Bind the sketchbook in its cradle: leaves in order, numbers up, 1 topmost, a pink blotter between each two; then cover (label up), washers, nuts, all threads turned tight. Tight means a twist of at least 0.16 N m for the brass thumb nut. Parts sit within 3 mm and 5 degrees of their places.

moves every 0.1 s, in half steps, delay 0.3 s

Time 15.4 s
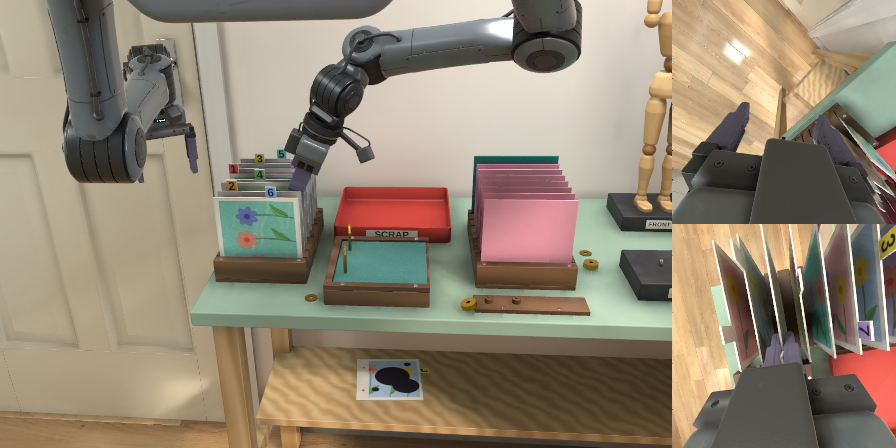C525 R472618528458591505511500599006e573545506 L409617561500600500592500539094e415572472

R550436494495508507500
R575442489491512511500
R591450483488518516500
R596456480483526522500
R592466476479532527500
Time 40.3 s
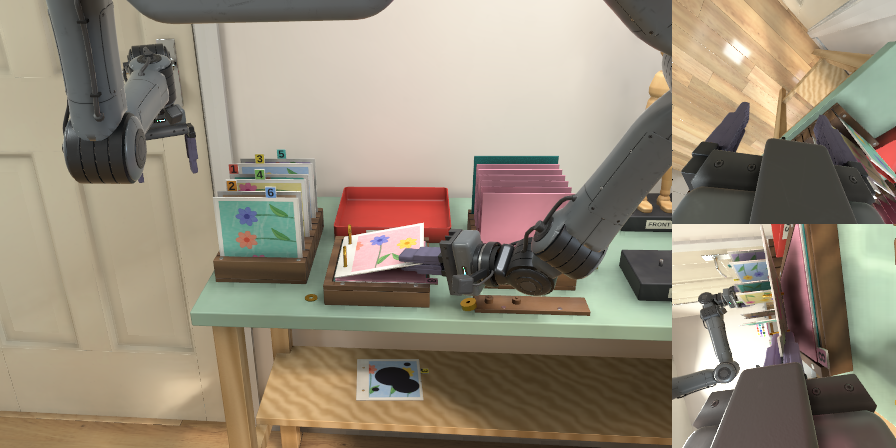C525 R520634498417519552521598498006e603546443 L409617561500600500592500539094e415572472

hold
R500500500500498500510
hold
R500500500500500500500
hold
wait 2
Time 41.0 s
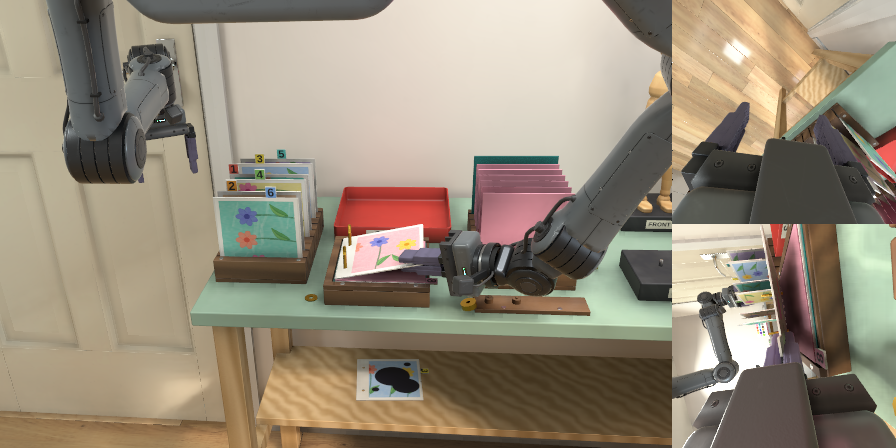C525 R520634498416519551521598498010e602546443 L409617561500600500592500539094e415572472

R504500498
R511500493
R526500485
R541500475
R552500467
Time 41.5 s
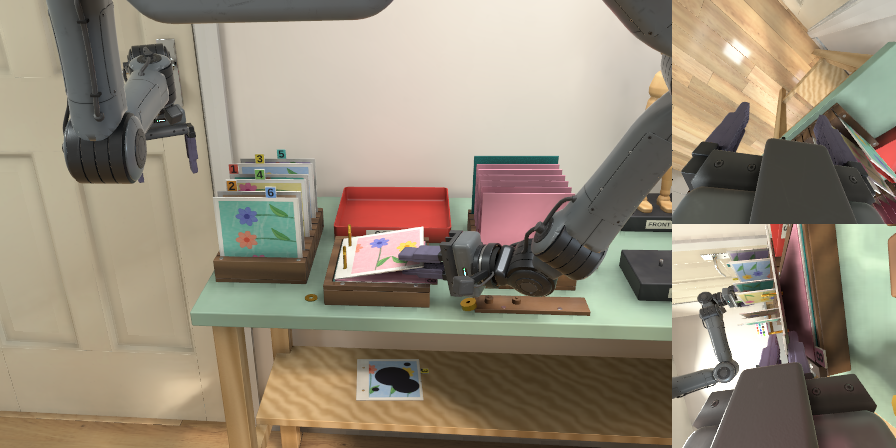C525 R520634497416519552521598498016e602546443 L409617561500600500592500539094e415572472

R560500466
R563492470503494496500
R564480478508486487500e538454513
R565466490516478480500e550434528
R568452500523470471500e557414537
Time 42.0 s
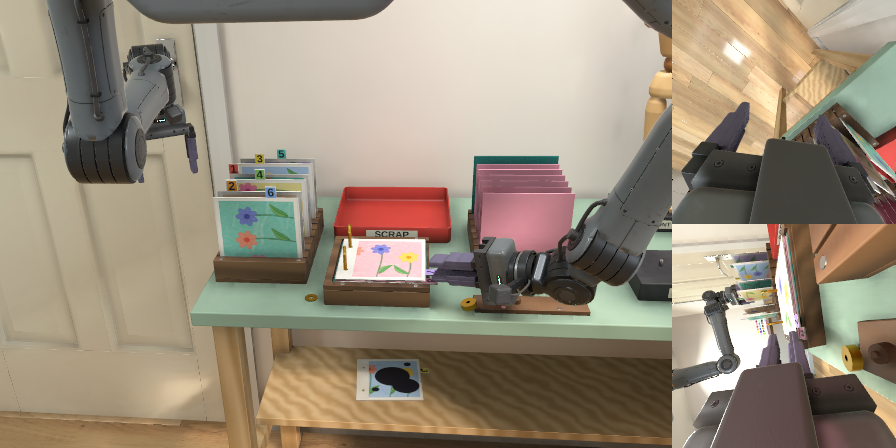C525 R533634489416520551522598498016e606542439 L409617561500600500592500539094e415572472

R569446504526464467500
R569442507528462464500
R570442509528460464500
R570444509526460463500
R570444513526460463500
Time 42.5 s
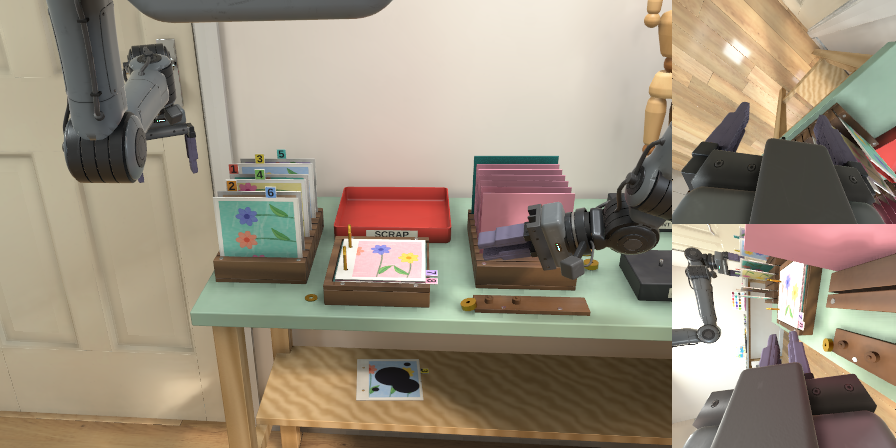C525 R552623488412533534542587524016e619522446 L409617562500600500592500539094e415572472

R568444516528460464500
R569444520528458464500
R569446520528458462500
R567454524528458462500
R560468527528458464500
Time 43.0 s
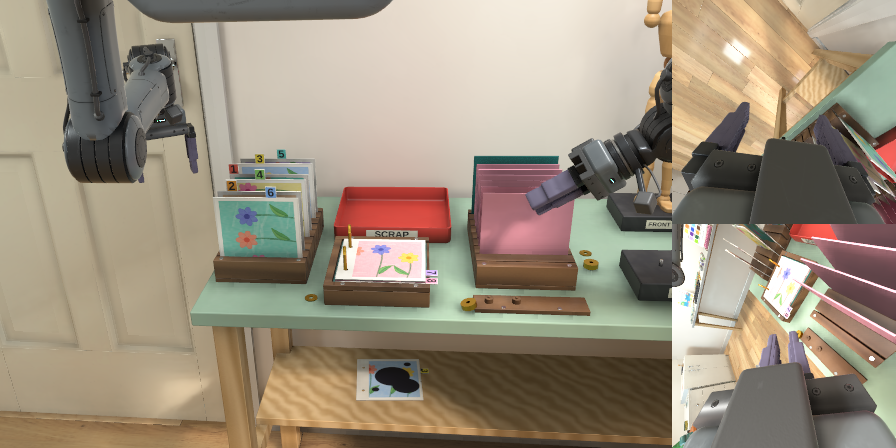C525 R571607491420558513552558562016e626497446 L409617561500600500592500539094e415572472

R549490534528456464500
R537516542528456464500
R526536545528458466500
R515544540525462471500
R502548530517472478500
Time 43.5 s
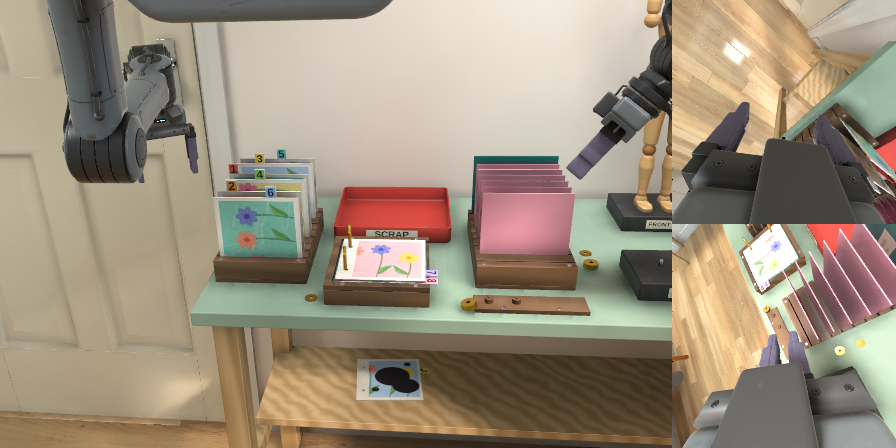C525 R587599499441581504535521591016e626486443 L409617561500600500592500539094e415572472

R491552521510486487500
R483552510503494494500
R480548504
R484538502
R488526501
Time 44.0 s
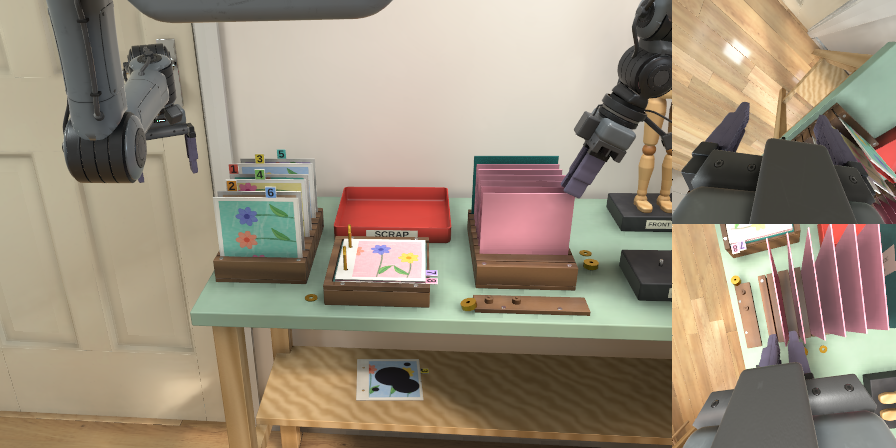C525 R589612508458591505512500599016e626496450 L409617561500600500592500539094e415572472

R494514501
hold
hold
hold
hold
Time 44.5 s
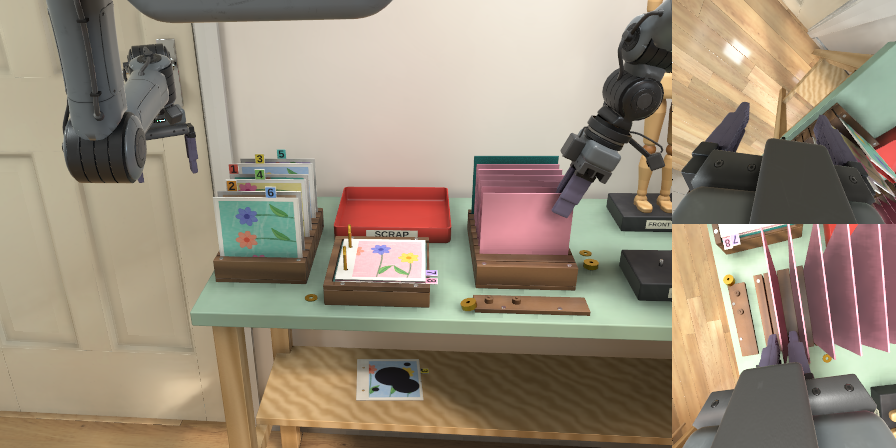C525 R585619508458591504511500599016e625503453 L409617561500600500592500539094e415572472

R500500500500500500484
hold
hold
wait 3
R500498500
R500490500
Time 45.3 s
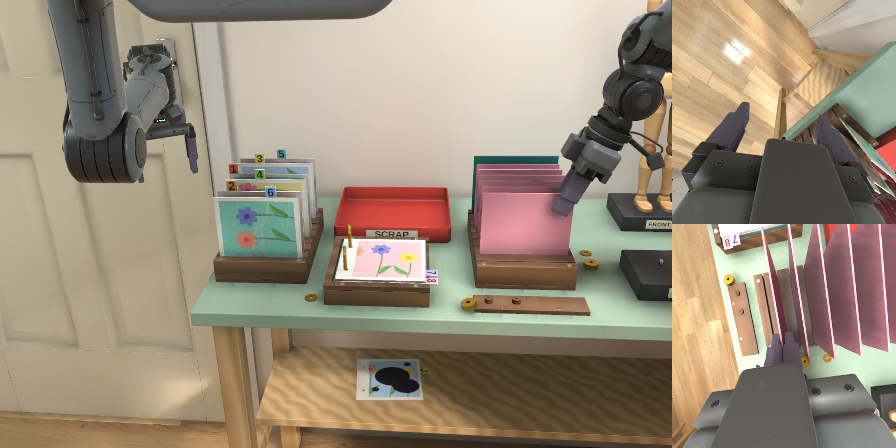C525 R585619508459591504511500599005e625503453 L409617561500600500592500539094e415572472

R500480500
R500462500
R496446499500502502500
R488444498495506507500
R475452493490514513500
R455468492483526522500
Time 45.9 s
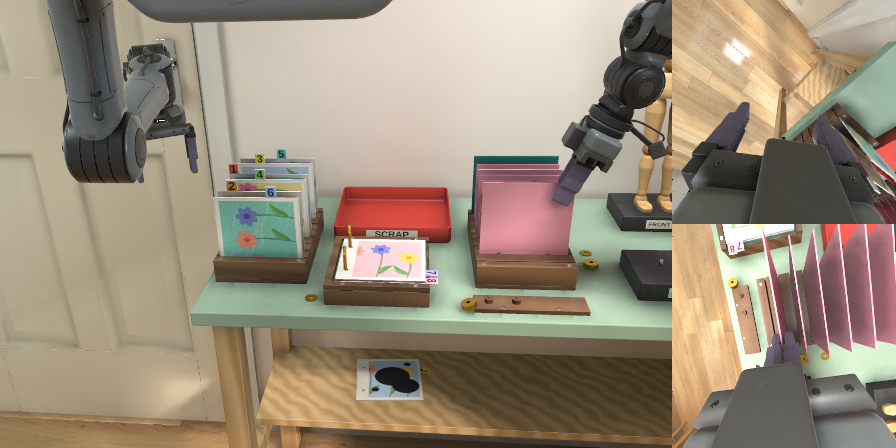C525 R585613508459591505512500599005e626500452 L409617561500600500592500539094e415572472

R438484486476534531500
R428496485472538536500
R424502485472540538500
R424508485471542540500
R423512483471542540500
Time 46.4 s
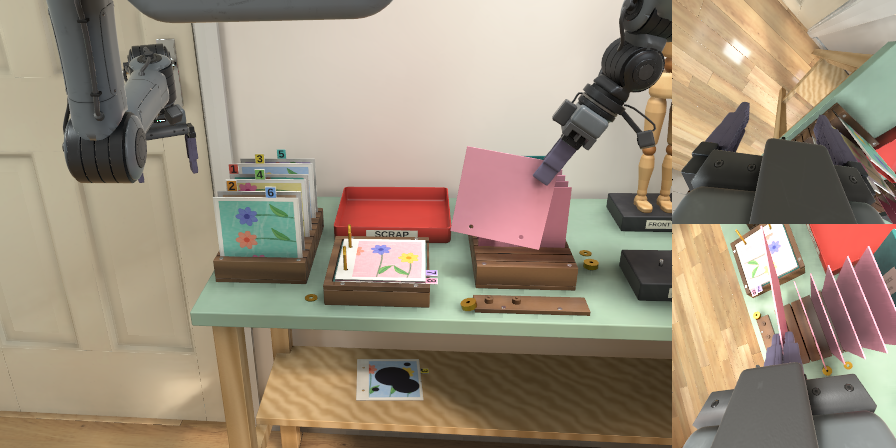C525 R574604506442582502531519593005e626495449 L409617561500600500592500539094e415572472

R424512485470542538500
R424514487470542538500
R424516489470542538500
R426518489470542538500
R430520491470542538500
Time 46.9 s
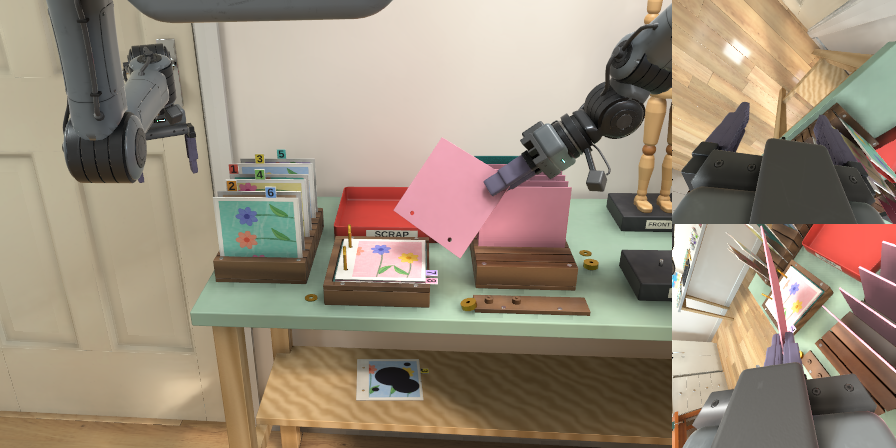C525 R553606502419557510549558565005e625503450 L409617561500600500592500539094e415572472

R430520491470542538500e479562493
R433522492470542538500
R437522494470542536500
R445526493474536531500
R455528494479530527500
